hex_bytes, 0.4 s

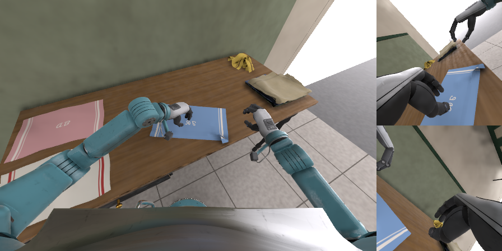R 249 416 334, -12 71 70, -12 -70 70, 26, tips 16 26 124, 21 67 125, 4 67 125. L -16 441 334, 17 97 16, -66 23 -72, 26, tips 15 -26 124, 21 -68 125, 4 -68 125. Base. Head 0 55. Camera 1367, 0 82 57, 100 0 0

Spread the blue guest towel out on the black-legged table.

800800800800800800BB38008008008008008008008008005288FB87765572D2AEB90800800800800800800800800800800800800800800
